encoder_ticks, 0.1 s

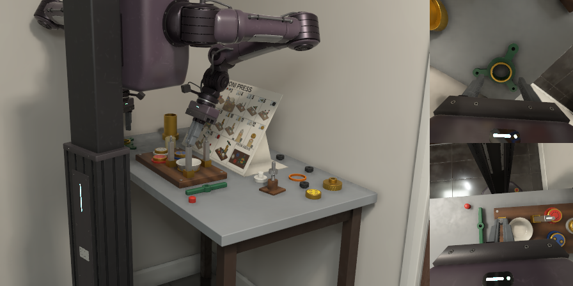R joints 87 27 -113 125 -63 9 18, 205 -49 140, -43 9 -90, 22 98 0, 7. L joints 75 91 -111 112 -56 -12 34, 300 433 61, 0 0 -100, -95 -31 0, 76. Torso joints 755. Base. Camera -944 -1235 630, 70 66 -29, 69 -72 2
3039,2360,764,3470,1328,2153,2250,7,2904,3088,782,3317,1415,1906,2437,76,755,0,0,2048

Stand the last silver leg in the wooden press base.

3031,2359,758,3463,1332,2145,2243,0,2904,3088,782,3317,1415,1906,2437,76,755,0,0,2048
